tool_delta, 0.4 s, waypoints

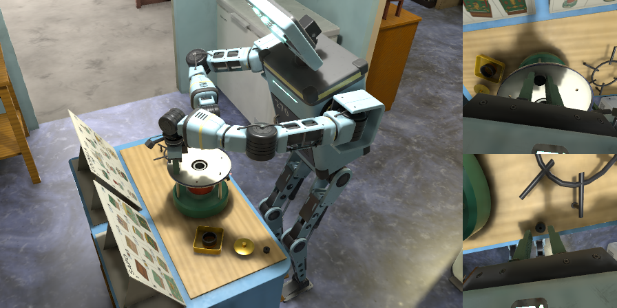R -65 1190 1421, 0 100 -1, -45 0 89, 33. L -176 1042 1161, 0 100 0, -12 0 99, 23. Base. Camera 1247, 1 64 77, 100 -2 0

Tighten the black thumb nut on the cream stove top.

R500500500500500498500 L500500500500500512477 B500500500
